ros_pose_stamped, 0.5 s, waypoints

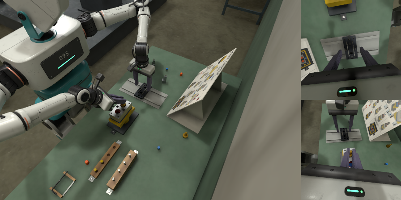R 385 51 157, 17 65 -74, 97 -25 0, 11. L 375 251 63, 0 0 -100, -100 0 0, 74. Base. Camera 781 -351 882, -31 52 -80, 86 52 1
right_pose: {position: {x: 0.3849, y: 0.0509, z: 0.1573}, orientation: {x: -0.738, y: -0.570, z: -0.285, w: 0.221}}
right_gripper: {position: 0.0108}
left_pose: {position: {x: 0.3745, y: 0.2507, z: 0.0632}, orientation: {x: -0.709, y: 0.706, z: -0.001, w: 0.001}}
left_gripper: {position: 0.0737}
base: {forward: 0.0000, left: 0.0000, turn_left: 0.000}

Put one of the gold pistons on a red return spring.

right_pose: {position: {x: 0.3844, y: 0.0513, z: 0.1459}, orientation: {x: -0.738, y: -0.570, z: -0.285, w: 0.221}}
right_gripper: {position: 0.0000}
left_pose: {position: {x: 0.3743, y: 0.2503, z: 0.0639}, orientation: {x: -0.709, y: 0.706, z: -0.001, w: 0.001}}
base: {forward: -0.0005, left: 0.0000, turn_left: 0.000}
